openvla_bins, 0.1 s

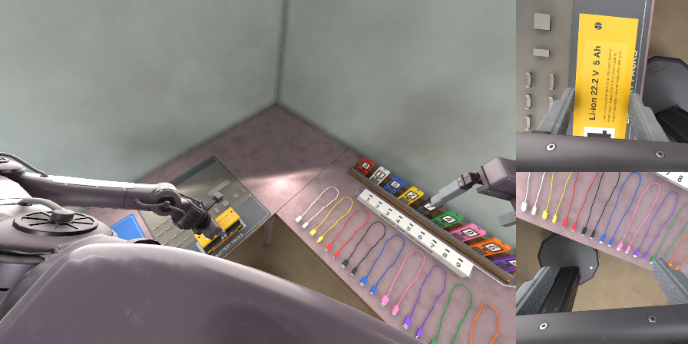R 430 76 378, 0 58 81, 94 28 -20, 110. L -155 203 704, 19 42 89, 67 61 -43, 57. Base. Head 20 54. Camera 1608, 0 -58 -81

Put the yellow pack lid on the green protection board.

128 128 128 128 128 128 255 128 130 131 128 128 128 117 128 128 128 128 128
